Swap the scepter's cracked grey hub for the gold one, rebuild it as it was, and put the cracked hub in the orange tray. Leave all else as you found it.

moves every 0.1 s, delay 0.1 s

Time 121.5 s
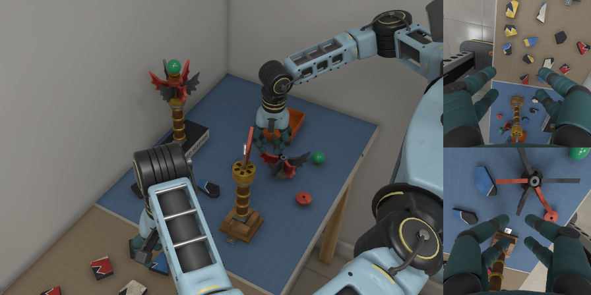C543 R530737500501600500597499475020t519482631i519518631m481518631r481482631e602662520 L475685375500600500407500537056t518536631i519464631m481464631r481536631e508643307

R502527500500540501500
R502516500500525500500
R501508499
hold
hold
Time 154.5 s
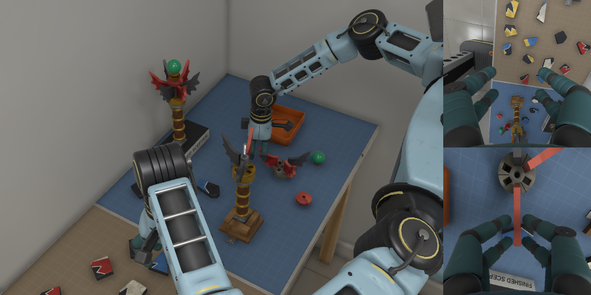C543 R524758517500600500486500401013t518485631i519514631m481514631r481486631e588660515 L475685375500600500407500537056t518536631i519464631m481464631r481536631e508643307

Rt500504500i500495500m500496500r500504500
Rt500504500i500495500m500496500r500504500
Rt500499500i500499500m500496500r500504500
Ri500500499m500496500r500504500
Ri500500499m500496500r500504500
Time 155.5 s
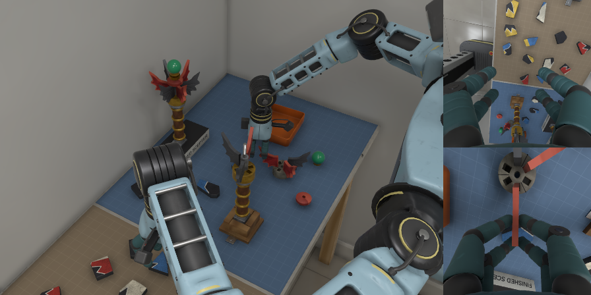C543 R524758517500600500486500401003t518489631i519508631m481506630r481494630e588660515 L475685375500600500407500537056t518536631i519464631m481464631r481536631e508643307

R501482499i500487494m500489495r500511495
R501467500
R501454500t500507498i500488495e509473507
R501442500
R501433499
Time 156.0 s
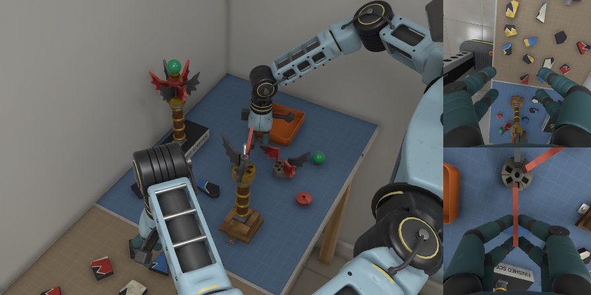C543 R524748517500600500486500401001t518490630i519507630m481506630r481494630e590655517 L475685375500600500407500537056t518536631i519464631m481464631r481536631e508643307

R501428496500499500500
R499428490500497499500
R498429483500494499500
R496431479500493499500
R496431477500492499500
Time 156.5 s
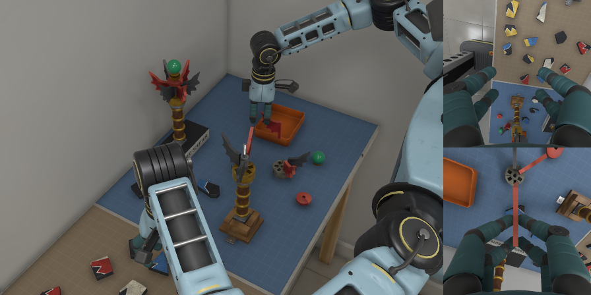C543 R524721514499600500489500401001t518490631i519507631m481506630r481494630e596642519 L475685375500600500407500537056t518536631i519464631m481464631r481536631e508643307

R496431477499492499500
R496431477499492499500e498473493
R495432476499492500500e495472491
R492435472500492500500
R487441466500491500500
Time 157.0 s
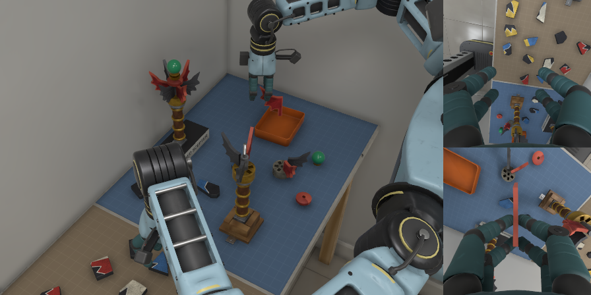C543 R521692504499600500501500400001t518490631i519507631m481506630r481494630e597630517 L475685375500600500407500537056t518536631i519464631m481464631r481536631e508643307

R479453459500491499500
R471468451500491499500
R465483445500491500500
R462494442500492500500
R461500442499492500500
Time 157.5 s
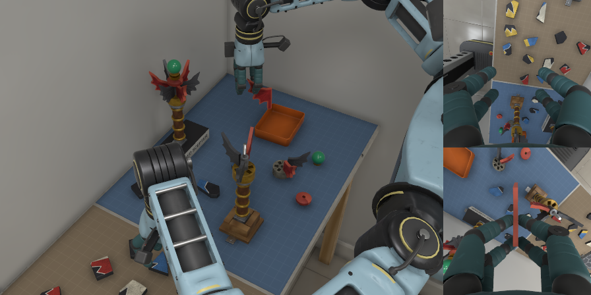C543 R509679486500600501513501401001t518490631i519507631m481506630r481494630e583624507 L475685375500600500407500537056t518536631i519464631m481464631r481536631e508643307

R461502442499492501500
R461503442499492501500
R460504442500493501500
R467514451500494501500
R479532468
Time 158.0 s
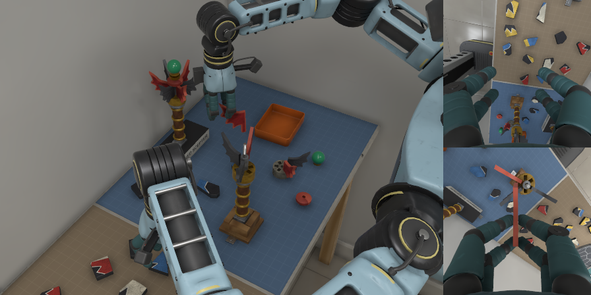C543 R494680466501600500522500402001t518490631i519507631m481506630r481494630e568625494 L475685375500600500407500537056t518536631i519464631m481464631r481536631e508643307

R491544485
R500547497
R505542501
R507535502
R507527501
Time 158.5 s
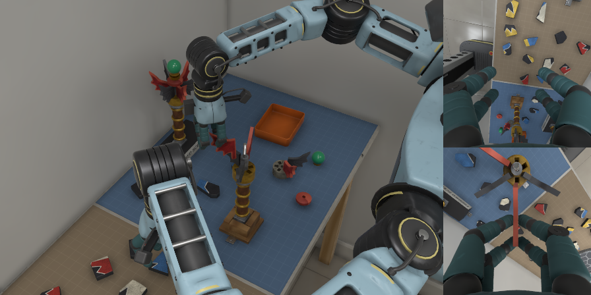C543 R491696460500600500524500403001t518490631i519507631m481506630r481494630e562632489 L475685375500600500407500537056t518536631i519464631m481464631r481536631e508643307

hold
hold
hold
hold
hold
hold
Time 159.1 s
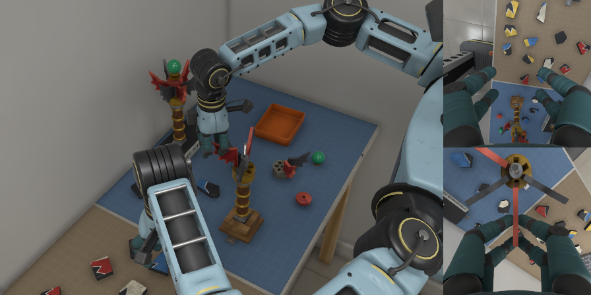C543 R492701460500600500524500403001t518490631i519507631m481506630r481494630e562635490 L475685375500600500407500537056t518536631i519464631m481464631r481536631e508643307

R503503501500499500500
R505508501
R505513501e500504501
R504516501e498505499
R503518501
R502518500
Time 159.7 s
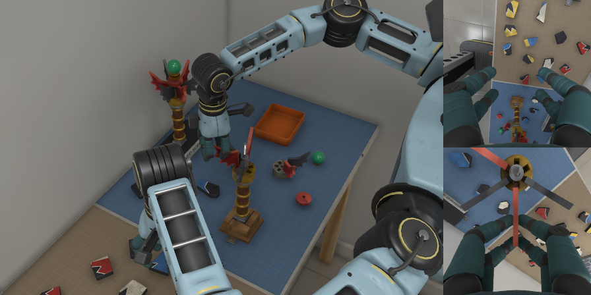C543 R493705460500600500525500403001t518490631i519507631m481506630r481494630e562636491 L475685375500600500407500537056t518536631i519464631m481464631r481536631e508643307

R502513500
hold
hold
hold
R501500501
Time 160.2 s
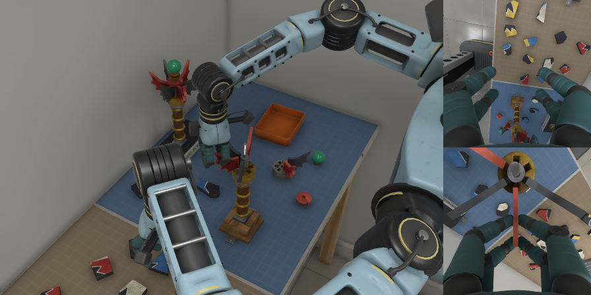C543 R493710460500600500525500403001t518490631i519507631m481506630r481494630e562638491 L475685375500600500407500537056t518536631i519464631m481464631r481536631e508643307

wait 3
R502499500t500505498i500491496m500492496r500508496
Rt500502499i500497499m500497499r500503499
Rt500499500i500501500m500501500r500499500
R502497500t500497500i500503500m500503500r500497500
R502490500t500495500i500505500m500505500r500495500
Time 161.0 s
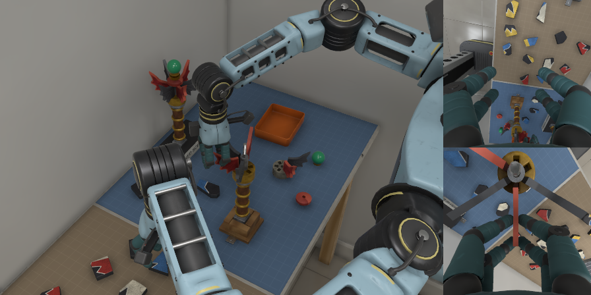C543 R493710460500600500525500403004t518488631i519509631m481507631r481493631e561638491 L475685375500600500407500537056t518536631i519464631m481464631r481536631e508643307

R502480500t500492500i500510500m500509500r500491500
R501466501t500495500i500508500m500509500r500491500
R506456503500498500500t500498500
R525461516500487500500i500502500
R549473530500475500500
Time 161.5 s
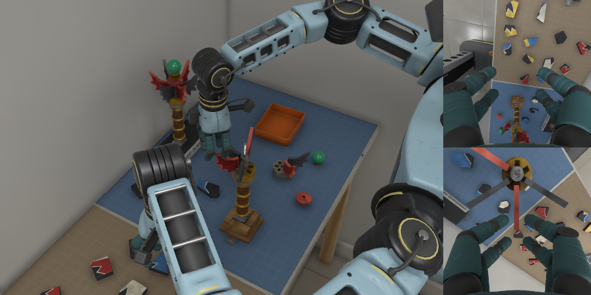C543 R494698461500600500528500404020t518482631i519518631m481517630r481483630e564632493 L475685375500600500407500537056t518536631i519464631m481464631r481536631e508643307

R567485541499466500500
R577491547499461500500
R580494549500459499500m500501501r500499501
R580498548500458499500e576504544
R577510546500457499500
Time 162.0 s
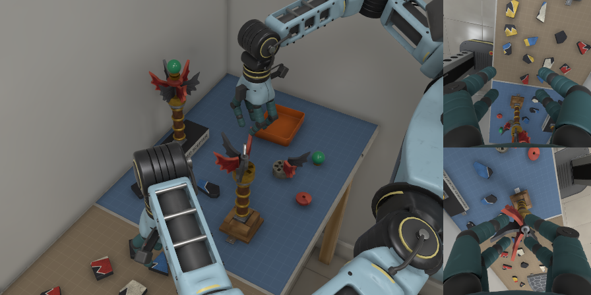C543 R519693477499600500566501425020t518482631i519518631m481518631r481482631e584629510 L475685375500600500407500537056t518536631i519464631m481464631r481536631e508643307

R571526544500455499500
R561546539500455498500
R550563534501456498500
R538576528501457499500
R529582522500458499500e517529505
